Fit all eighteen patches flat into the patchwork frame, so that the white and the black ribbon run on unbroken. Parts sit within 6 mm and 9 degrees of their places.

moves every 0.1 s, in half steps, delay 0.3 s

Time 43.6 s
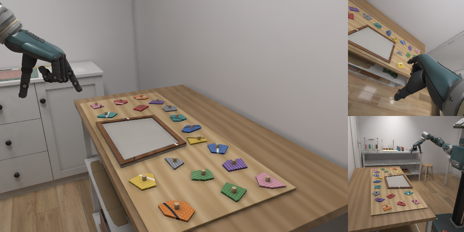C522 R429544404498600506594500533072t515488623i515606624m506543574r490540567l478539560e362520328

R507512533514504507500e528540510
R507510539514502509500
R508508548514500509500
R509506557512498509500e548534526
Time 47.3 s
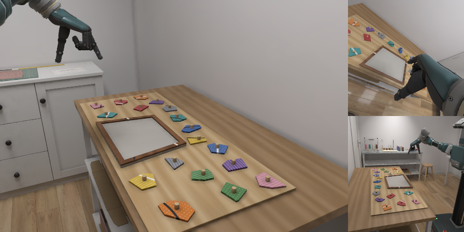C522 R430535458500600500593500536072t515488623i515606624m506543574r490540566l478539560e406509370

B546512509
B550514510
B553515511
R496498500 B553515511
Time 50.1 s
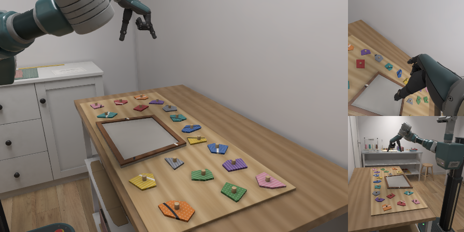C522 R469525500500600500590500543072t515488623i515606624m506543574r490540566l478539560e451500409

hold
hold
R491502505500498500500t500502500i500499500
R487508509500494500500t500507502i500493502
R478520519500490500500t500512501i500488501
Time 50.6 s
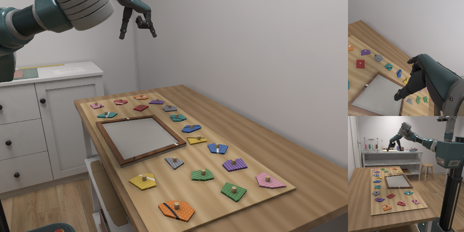C522 R469525500500600500590500543072t515488623i515606624m506543574r490540566l478539560e451498409

R470530528500484500500t500515501i500485501
R458542538500478500500i500488500
R450552547500472500500t500510500i500488500
R439564558500466500500t500511500i500488500
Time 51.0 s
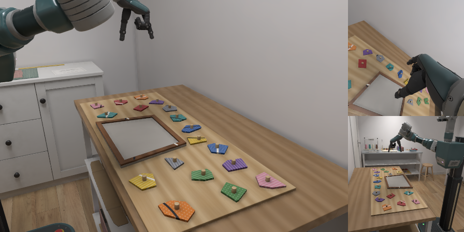C522 R467527502500600500588500547056t515498625i515595626m506543574r490540566l478539560e452499410

R431572565500462500500t500511500i500488500
R424578571500458500500t500510500i500495500e520528547
R423582573500456500500t500503500
R420584574500456500500t500507498i500489498m500500499r500500499l501500499
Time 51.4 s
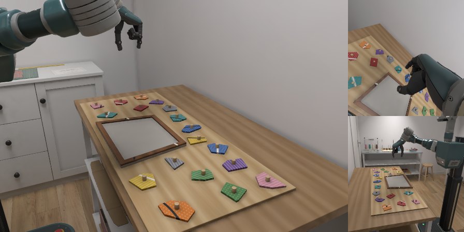C522 R457538512500600500577500564034t515512625i515579626m506543574r490540566l478539560e455504417

R420584574502456501500t500500499i500497500m500500501r500501500l501500500
R420582574502456501500t500505499i500496499m500500501
R423582573502456501500t501518496i502485496m500500498r500500498l500500498e506550578
R423584573500458500500t500500501i500499500m500501500r499500500l500499500e504546579
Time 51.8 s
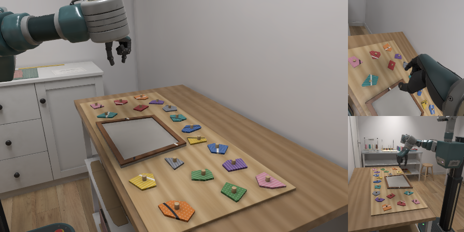C522 R442555526500600499554501584021t515521624i515570625m506543573r490540566l479539559e459511431

R423584573500458500500t500495502i499507502m500500501r500500501
R424582571503458499500t499491502l500500501
R427576568503460499500
R437572557502464501500t500499500
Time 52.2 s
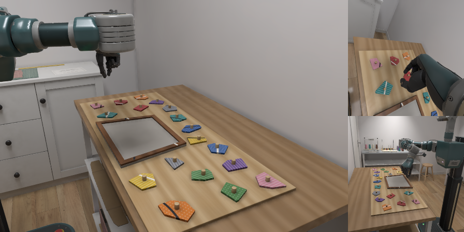C522 R429570539500600499530501595007t516530622i516562623m506543573r490540565l479539559e460518443

R450566547500470500500e483536556
R465558534500478500500e487528538
R473548525503486499500e487528529
R483536512502492501500e492524514
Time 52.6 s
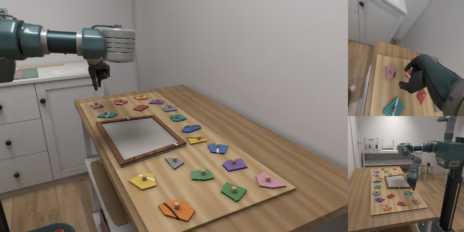C522 R414587554500600499500501600021t515521624i515572626m506543575r490540566l479539560e457531461

R491522505
R497512501
hold
hold
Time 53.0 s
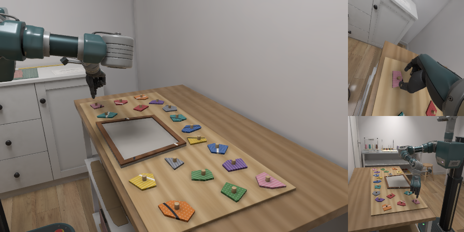C522 R409596558500600500490500600021t515521625i515572626m506543575r490540566l479539560e455535465

hold
hold
hold
hold
hold
R498500499
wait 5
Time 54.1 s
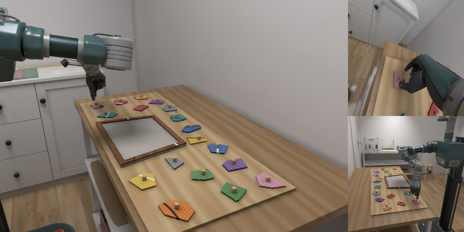C522 R409597558500600500491500600021t515521625i515572626m506543575r490540566l479539560e455535465

hold
R499502502t500506500i500494500
R501506503501500498500
R501510503t500502500i500497500
R501512503t501509498i501491498m500500499r500500499l500500499
R501512503t500502500i500499500m500501500r499500500l501500500
R501512503l501500500
R499510502
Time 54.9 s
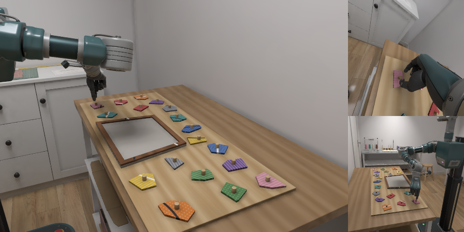C522 R410599559500600500491500600012t515528624i516565625m506543574r490540566l479539560e455536465

R499510502
R497512501
R497512501
R497512501
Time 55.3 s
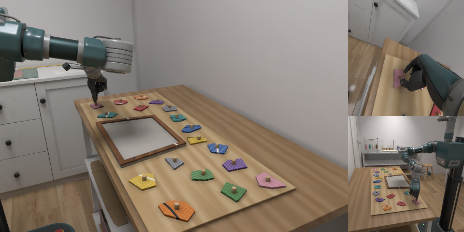C522 R411601559500600500491500600012t515528624i515566626m506544575r490540566l479539560e455538465

R498512499
R498512499
R498508499
R497506501
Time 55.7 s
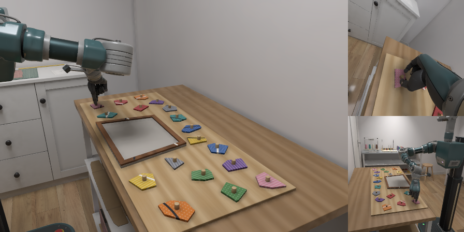C522 R411603559500600500491500600012t515528624i515566626m506544575r490540566l479539560e454539465

R497504501
R497504501
R497504501
R497506501
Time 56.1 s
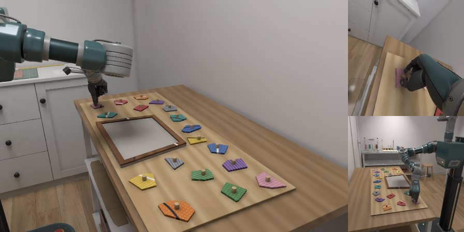C522 R411605559500600500491500600012t515528624i515566626m506544575r490540566l479539560e454540465

hold
R498500499
hold
hold
R497500501i499500499
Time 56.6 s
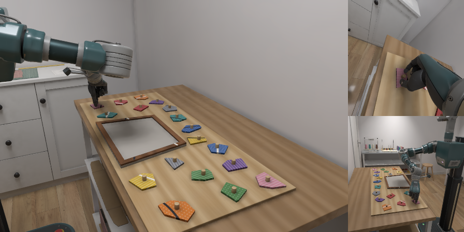C522 R411606559500600500491500600012t515528624i515566626m506544575r490540566l479539560e454541465

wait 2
R497498501t500504500i500497500m500499500
R497494501498500499500t500505500
Rt500505500i501497501
Rt500505500i501496501
Rt499505500i500495500
Rt499505500i500493500
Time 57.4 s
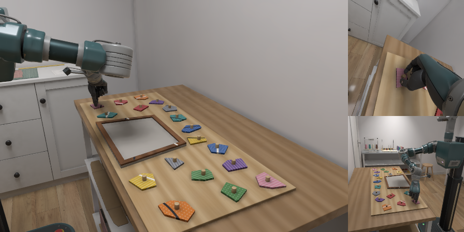C522 R411605559501600500491500600006t515532625i515563625m506543575r490540566l479539560e454540466

Rt500501499i500497499
Rt501504498i501495498m500500498r500500498l500500499
Rm500500497r500500497l500500498
Rt501506499i501495499m500500497l500500498
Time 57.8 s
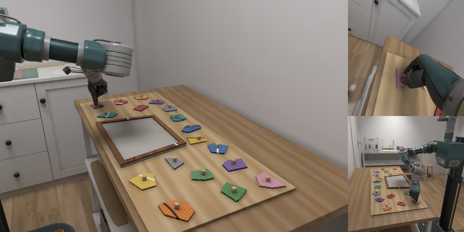C522 R410605559501600500491500600001t515536625i515560627m506543575r490540566l479539560e454540466

R497494501m500500497r500501497l500500498
R498484499
R500468496
R503456488
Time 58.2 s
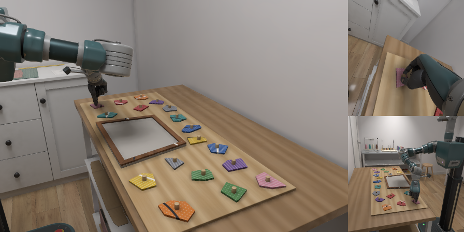C522 R410605559501600500491501600000t515536624i516559626m506543572r490540563l479539558e454540466

R511448470
R524448447
R537460420500502500500
R546474400500504500500e519468390
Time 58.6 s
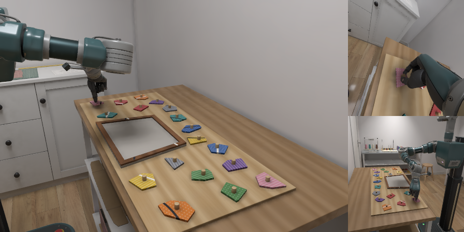C522 R411600558501600500491500600000t515536625i516559626m506543570r490541562l478539557e455537464

R550490386
R552496381499504502500
R553500379
R554500382498504499500e475476357
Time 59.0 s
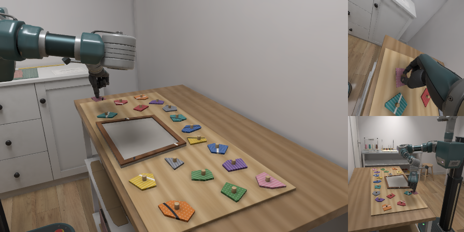C522 R419591541501600500492500600000t515536625i516559626m506543570r490541562l478539557e460529441

R554498382498504499500e462468362
R554500382e448474362
R554500382497504501500e437478364
R554500382
